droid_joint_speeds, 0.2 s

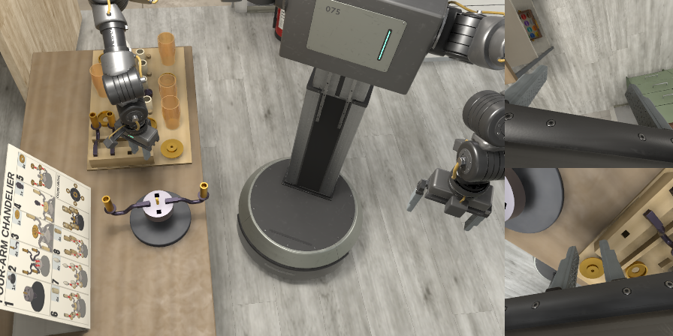R joints 94 64 -123 105 -61 -6 -42, 429 -465 138, 1 0 -100, -15 -99 0, 30. L joints 134 34 -124 105 -75 32 155, 506 291 444, 0 0 -100, 0 100 0, 110. Torso joints 893. Base. Camera 1109 33 1369, -52 -13 -85, -34 94 6

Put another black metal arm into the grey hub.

[0.00, 0.31, -0.15, -0.42, 0.12, 0.18, -1.91, 0.73, -0.01, 0.00, -0.01, -0.02, 0.00, 0.00, -0.02, 0.00, 0.000, 0.000, 0.000, 0.00]
